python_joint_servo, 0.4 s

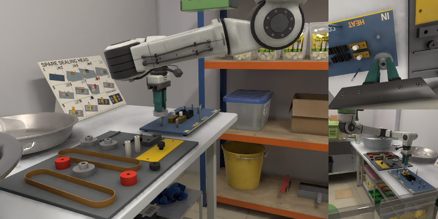R joints -21 78 85 94 -78 -95 -72, 762 -221 92, 0 0 -100, -1 100 0, 23. Torso joints 316. Base. Camera 207 779 348, 46 -86 -23, -88 -47 -4
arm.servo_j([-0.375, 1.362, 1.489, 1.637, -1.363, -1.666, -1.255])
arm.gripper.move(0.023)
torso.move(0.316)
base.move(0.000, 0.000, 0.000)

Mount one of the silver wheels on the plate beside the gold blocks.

arm.servo_j([-0.375, 1.355, 1.493, 1.636, -1.357, -1.659, -1.254])
arm.gripper.move(0.013)
